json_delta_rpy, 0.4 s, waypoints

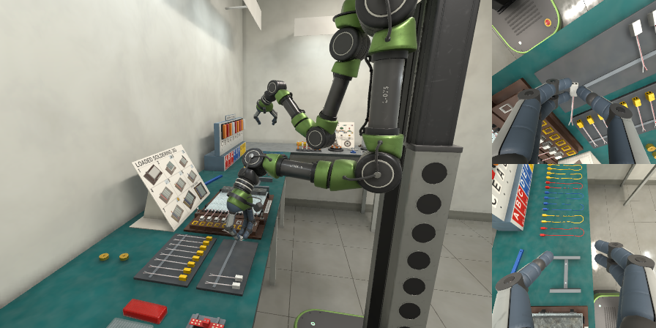R 446 -562 370, -1 -63 -78, -100 -7 7, 62, tips 0 -40 146, 12 39 146, -12 39 147. L 427 189 71, 0 1 -100, 57 82 1, 7, tips 0 12 144, 12 -12 146, -12 -12 146. Base. Camera 258 905 481, 20 -95 -24, -98 -20 0

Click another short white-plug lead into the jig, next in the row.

{"right": {"position": {"x": 0.1, "y": -0.1, "z": -0.1}, "thumb": {"thumb_x": 0.0, "thumb_y": -0.2, "thumb_z": -0.5}, "index": {"index_x": 0.0, "index_y": 0.4, "index_z": 0.0}, "middle": {"middle_x": 0.0, "middle_y": 0.1, "middle_z": 0.1}}, "left": {"position": {"x": 28.8, "y": -112.9, "z": -0.2}, "rotation": {"roll": -0.7, "pitch": -0.2, "yaw": -40.2}, "grip": 0.00, "thumb": {"thumb_x": 0.0, "thumb_y": -8.2, "thumb_z": -3.6}, "index": {"index_x": 0.0, "index_y": 7.3, "index_z": -3.2}, "middle": {"middle_x": 0.0, "middle_y": 5.8, "middle_z": -2.4}}, "base": {"forward": -0.1, "left": 0.0, "turn_left": 0.0}}
